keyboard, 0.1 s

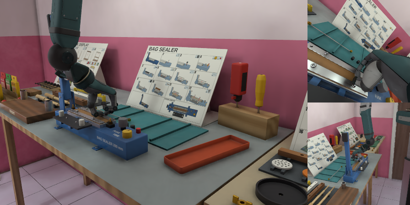R -160 269 816, 0 100 7, 82 -4 57, 0, tips 18 36 106, 19 55 108, 6 44 70. Base. Camera 1138, 0 26 96, 100 1 0

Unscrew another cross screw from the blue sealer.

> thumb -1 1 0
